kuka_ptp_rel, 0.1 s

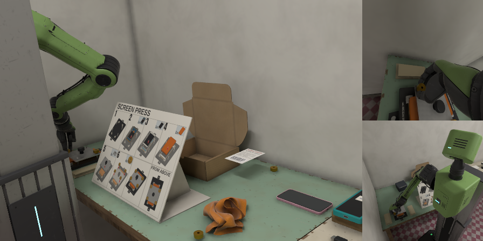R joints -39 44 111 -57 82, 262 -414 53, -4 5 -100, 66 -75 -6, 17, tips 15 32 124, 24 64 125, 6 63 124, -10 41 61. Torso joints 809. Base. Camera -1047 456 528, 60 -76 -26, -80 -59 -10

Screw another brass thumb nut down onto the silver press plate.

PTP_REL {A1 3.84, A2 -2.68, A3 -0.75, A4 -8.84, A5 6.78}
GRIP(1.8)
SET_thumb({thumb_x 0.0, thumb_y -1.7, thumb_z 0.6})
SET_index({index_x 0.6, index_y 1.6, index_z 0.6})
SET_middle({middle_x -0.4, middle_y 1.1, middle_z 0.6})
SET_ring({ring_x 0.0, ring_y 0.5, ring_z -1.3})
